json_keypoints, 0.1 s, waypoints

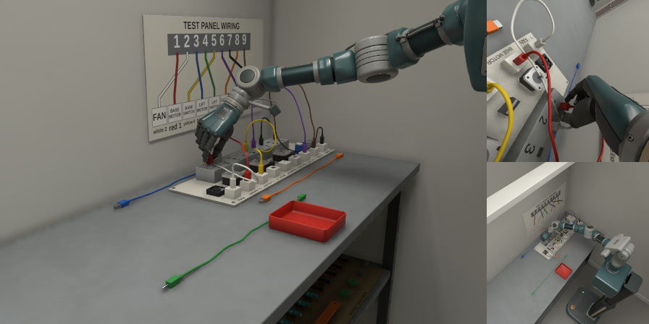R 716 -105 71, 37 -1 -93, 1 100 0, 11, tips 15 28 124, 15 65 125, 6 43 74, -10 40 66, -21 39 59. Base. Camera 13 854 399, 51 -81 -28, -85 -53 1
{"arm": {"points": [671.3, -104.4, 182.0, 715.8, -121.0, 70.7, 716.2, -89.6, 70.6], "thumb": [14.9, 27.7, 124.4], "index": [15.1, 65.2, 125.5], "middle": [6.5, 43.1, 74.0], "ring": [-9.7, 40.4, 66.2], "little": [-20.9, 39.4, 59.5]}, "base": [0.0, 0.0, 0.000]}

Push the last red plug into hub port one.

{"arm": {"points": [670.7, -105.0, 180.7, 715.9, -117.7, 69.7, 716.4, -94.3, 69.7], "thumb": [14.9, 32.7, 124.4], "index": [15.2, 58.9, 125.4], "middle": [6.1, 43.2, 73.7], "ring": [-9.8, 40.7, 65.3], "little": [-20.7, 39.5, 59.7]}, "base": [-0.4, 0.2, 0.000]}
